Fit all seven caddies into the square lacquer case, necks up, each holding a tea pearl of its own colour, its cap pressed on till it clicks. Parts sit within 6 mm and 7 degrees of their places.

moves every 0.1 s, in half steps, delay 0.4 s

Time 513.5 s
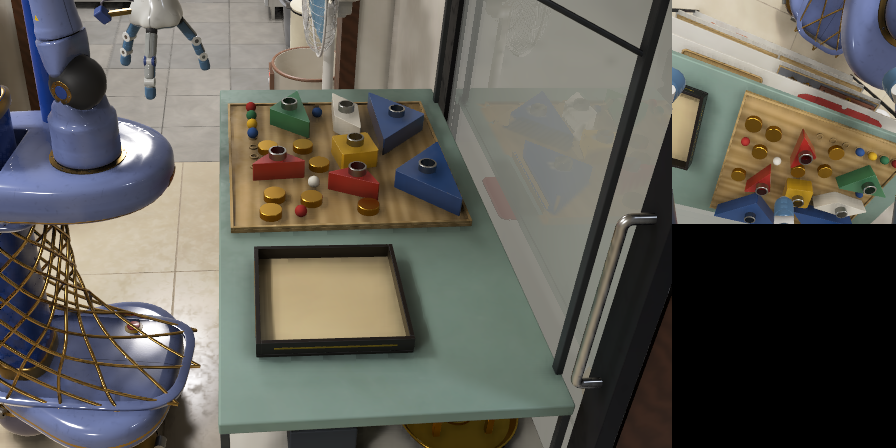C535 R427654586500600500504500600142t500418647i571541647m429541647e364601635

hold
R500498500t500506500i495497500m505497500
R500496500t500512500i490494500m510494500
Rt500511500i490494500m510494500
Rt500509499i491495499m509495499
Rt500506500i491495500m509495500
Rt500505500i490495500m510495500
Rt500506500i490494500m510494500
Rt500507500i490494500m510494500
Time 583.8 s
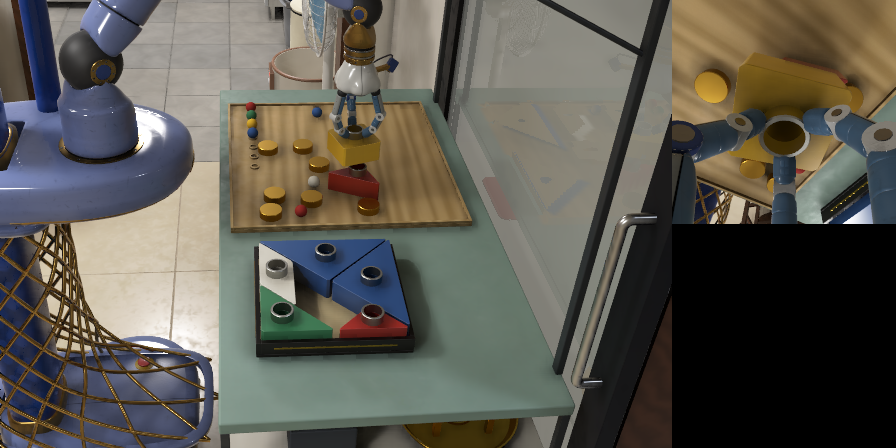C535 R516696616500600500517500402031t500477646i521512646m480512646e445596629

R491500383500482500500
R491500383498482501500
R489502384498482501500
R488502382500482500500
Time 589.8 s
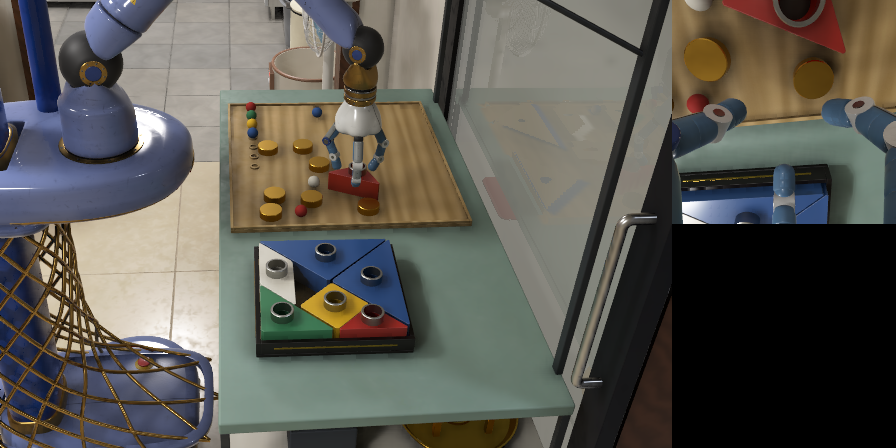C535 R517705597500600500587500451061t500461646i533520646m466520647e452597614

R501530508
R500518500
hold
hold
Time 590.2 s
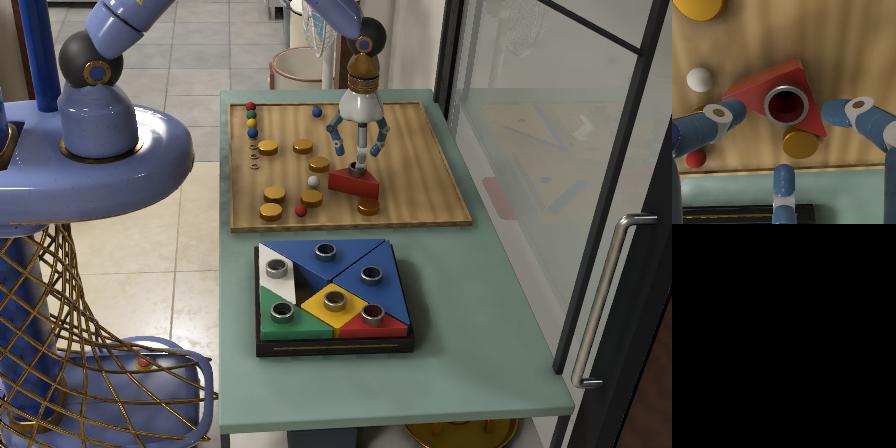C535 R519710615500600499589500455061t500461646i533520646m466520647e453600622

hold
hold
R498508501
R498516501t500502500i498499500m502498500
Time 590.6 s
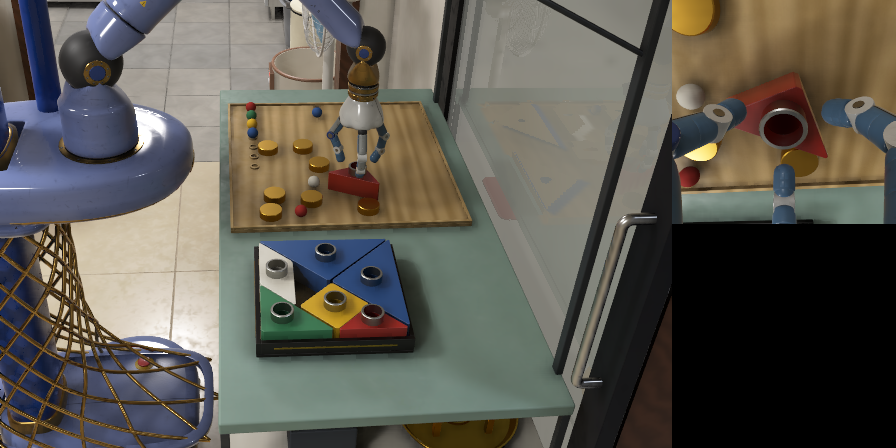C535 R519714616500600500589500455061t500461646i533520646m466520647e455602622

R499514498t500508500i494496500m507496500
Rt500512500i490494500m510494500
R500500500t500512500i490494500m510494500
Rt500501500i496498500m504498500
Rt500507498i492495497m509495497
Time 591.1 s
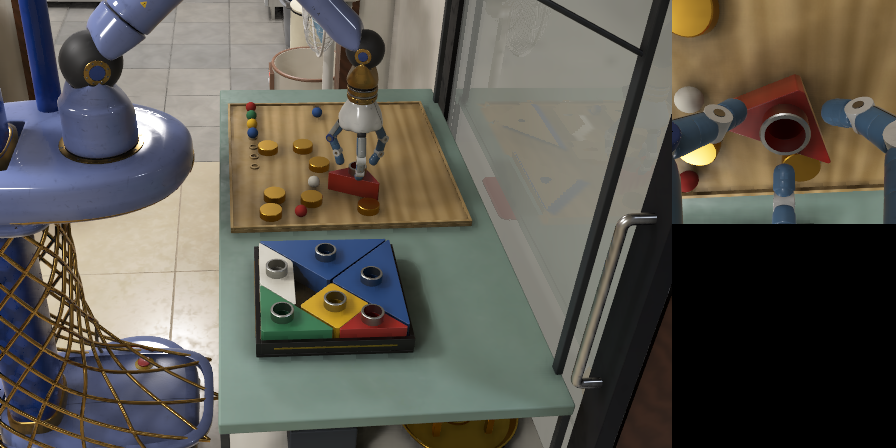C535 R519716616500600500589500455059t500463646i533519646m467519647e455603623

Rt500516493i481489491m520488490
Rt500525488i472483483m529483482
R500496500t500524488i471484482m529483481
R500486500m528484482
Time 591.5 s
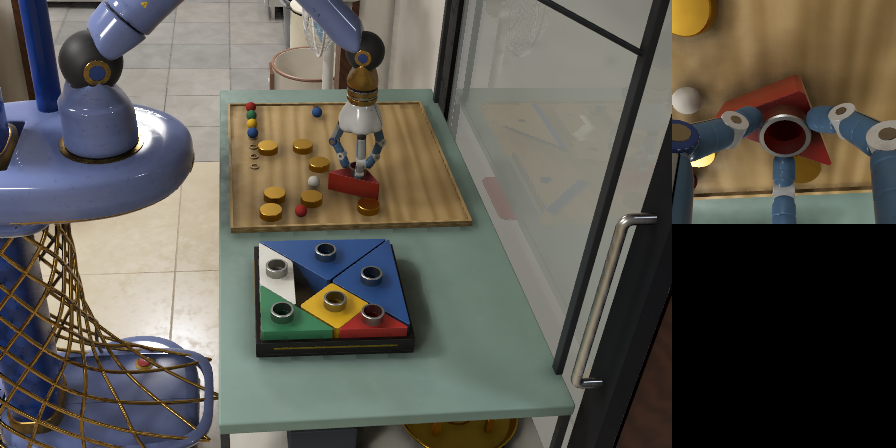C535 R519716616500600500589500455038t500473646i523514646m477513647e456603622

R499474498500502500500
R497454492500504500500
R496440482500506500500e475474496
R489438455500514500500
